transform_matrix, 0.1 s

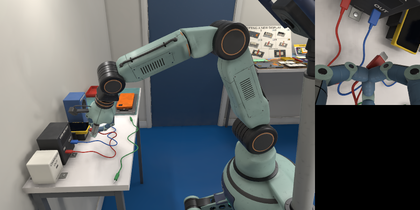R 556 -15 87, 36 -25 -90, -15 -97 21, 0, tips 0 -5 133, 5 5 131, -7 5 133. Base. Camera 352 607 516, -3 -88 -47, -100 4 -2
matrix: 0.920 -0.152 0.362 0.556 -0.060 -0.966 -0.252 -0.015 0.388 0.210 -0.897 0.087; gripper: 0.000; thumb: 0.000 -0.005 0.133; index: 0.005 0.005 0.131; middle: -0.007 0.005 0.133
base: 0.000 0.000 0.000

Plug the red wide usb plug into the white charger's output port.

matrix: 0.906 0.050 0.421 0.565 0.132 -0.977 -0.169 0.042 0.402 0.208 -0.891 0.081; gripper: 0.026; thumb: 0.000 0.018 0.111; index: -0.018 -0.010 0.102; middle: 0.022 -0.013 0.098
